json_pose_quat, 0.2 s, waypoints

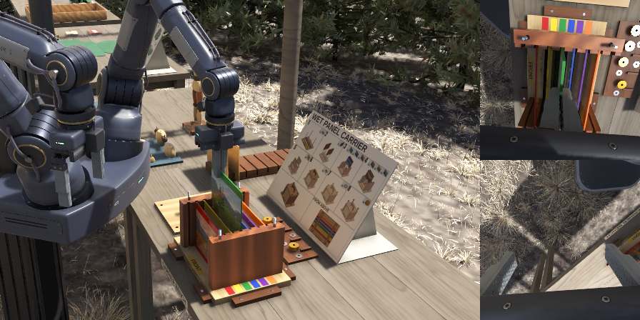R 269 -372 1141, 0 0 -100, 0 100 0, 110. L 417 3 1023, 0 0 -100, 76 65 0, 2. Base. Camera 800 -1221 1629, -24 88 -41, 96 27 2
{"right": {"position": [0.269, -0.372, 1.141], "rotation": [0.001, 0.000, -1.000, 0.000], "gripper": 0.110}, "left": {"position": [0.417, 0.003, 1.023], "rotation": [0.000, -0.420, -0.907, -0.001], "gripper": 0.002}, "base": [0.000, 0.000, 0.000]}

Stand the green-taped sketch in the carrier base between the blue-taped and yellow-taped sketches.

{"left": {"position": [0.417, 0.003, 0.994], "gripper": 0.000}}
